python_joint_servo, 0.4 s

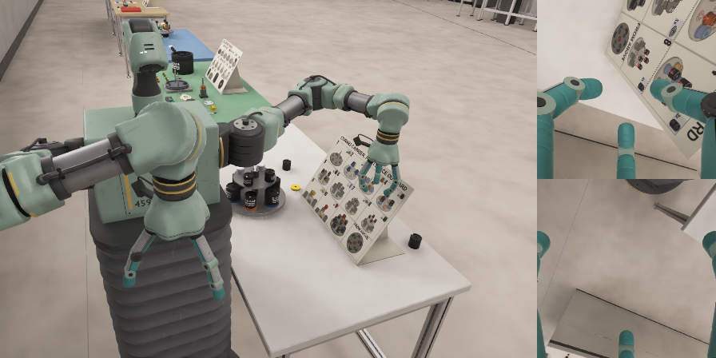R joints 109 15 -76 105 -113 129 139, 382 -9 407, 0 0 -100, 0 100 0, 142, tips 0 -82 147, 71 41 147, -71 41 147. L joints 83 129 -76 114 -123 118 89, 95 619 269, 0 0 -100, -80 60 0, 51, tips 0 33 146, 29 -17 147, -29 -17 147. Torso joints 468. Base. Camera 862 -81 866, -78 35 -52, 38 92 5
right.servo_j([1.911, 0.258, -1.320, 1.829, -1.964, 2.252, 2.426])
right.gripper.move(0.142)
right.move_thumb(0.000, -0.082, 0.147)
right.move_index(0.071, 0.041, 0.147)
right.move_middle(-0.071, 0.041, 0.147)
left.servo_j([1.455, 2.258, -1.334, 1.989, -2.139, 2.054, 1.558])
left.gripper.move(0.051)
left.move_thumb(0.000, 0.033, 0.146)
left.move_index(0.029, -0.017, 0.147)
left.move_middle(-0.029, -0.017, 0.147)
torso.move(0.468)
base.move(0.000, 0.000, 0.000)

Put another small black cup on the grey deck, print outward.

right.servo_j([1.915, 0.255, -1.321, 1.823, -1.963, 2.254, 2.422])
left.servo_j([1.258, 2.159, -1.190, 1.626, -2.086, 2.058, 1.164])
left.move_thumb(0.000, 0.034, 0.146)
left.move_index(0.029, -0.017, 0.146)
left.move_middle(-0.029, -0.017, 0.146)
torso.move(0.466)
